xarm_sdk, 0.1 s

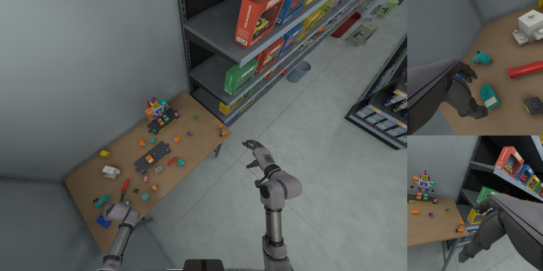R 403 -213 330, 31 29 -90, 93 8 35, 96, tips 15 -12 123, 26 105 124, 5 106 125, -16 106 122, -40 102 103. L 157 506 57, 1 0 -100, 13 -99 0, 72, tips 15 -4 124, 24 -90 125, 5 -90 125, -11 -40 66, -27 -38 59. Base. Head 0 66. Camera 219 0 980, 41 0 -91, 0 -100 0
right.set_servo_cartesian([403.4, -213.2, 330.4, 159.0, -14.4, 100.1])
right.set_gripper_position(850)
right.move_thumb(15.0, -12.1, 123.1)
right.move_index(25.9, 105.5, 124.4)
right.move_middle(5.0, 106.4, 125.3)
right.move_ring(-16.1, 106.2, 121.7)
right.move_little(-39.7, 102.0, 103.2)
left.set_servo_cartesian([157.0, 506.2, 56.5, 179.9, -0.5, 7.2])
left.set_gripper_position(635)
left.move_thumb(15.0, -3.5, 124.3)
left.move_index(24.4, -90.0, 125.2)
left.move_middle(5.0, -90.5, 125.2)
left.move_ring(-11.3, -39.9, 65.8)
left.move_little(-27.1, -38.0, 59.2)
base.move(0.0, 0.0, 0.0)
head.move(0.1, 66.0)

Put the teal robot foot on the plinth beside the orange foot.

right.set_servo_cartesian([403.6, -213.3, 330.4, 159.0, -14.4, 100.1])
right.move_thumb(15.0, -12.0, 123.1)
right.move_index(25.9, 105.4, 124.4)
right.move_middle(5.0, 106.3, 125.3)
right.move_ring(-16.1, 106.2, 121.8)
left.set_servo_cartesian([167.3, 503.2, 28.3, 179.9, 0.0, 7.8])
left.set_gripper_position(584)
left.move_thumb(15.0, -7.5, 124.3)
left.move_index(23.9, -85.5, 125.2)
left.move_middle(5.0, -87.0, 125.2)
left.move_ring(-11.5, -39.9, 65.3)
left.move_little(-27.4, -38.0, 58.7)
base.move(-0.1, 0.0, 0.0)
